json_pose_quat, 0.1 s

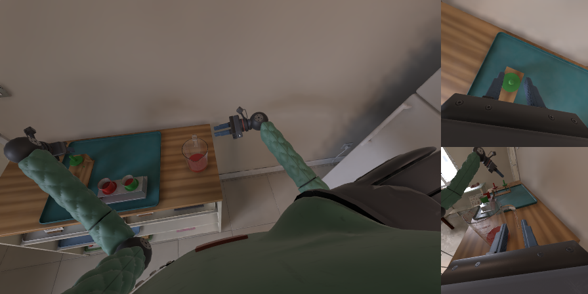R 660 -249 143, 31 92 -25, 95 -32 -1, 28. L 810 415 159, 56 -3 -83, -7 -100 0, 42. Base. Camera 128 -32 824, 53 -24 -82, -41 -91 0
{"right": {"position": [0.660, -0.249, 0.143], "rotation": [0.361, -0.645, -0.455, -0.496], "gripper": 0.028}, "left": {"position": [0.810, 0.415, 0.159], "rotation": [0.007, 0.956, -0.032, 0.291], "gripper": 0.042}, "base": [0.000, 0.000, 0.000]}

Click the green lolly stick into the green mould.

{}
